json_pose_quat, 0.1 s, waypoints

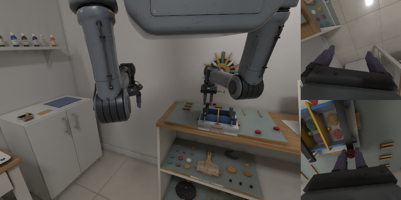R 468 -297 101, 0 0 -100, 52 85 0, 26. L 359 201 148, 0 0 -100, -50 87 0, 94. Base. Camera -407 141 456, 94 -6 -33, -8 -100 -4
{"right": {"position": [0.468, -0.297, 0.101], "rotation": [0.001, -0.272, -0.962, 0.001], "gripper": 0.026}, "left": {"position": [0.359, 0.201, 0.148], "rotation": [0.002, 0.258, -0.966, 0.000], "gripper": 0.094}, "base": [0.000, 0.000, 0.000]}

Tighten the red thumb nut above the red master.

{"right": {"position": [0.469, -0.298, 0.102], "rotation": [0.001, -0.662, -0.750, 0.000], "gripper": 0.000}, "left": {"position": [0.359, 0.200, 0.148], "rotation": [0.001, 0.253, -0.968, 0.000]}}
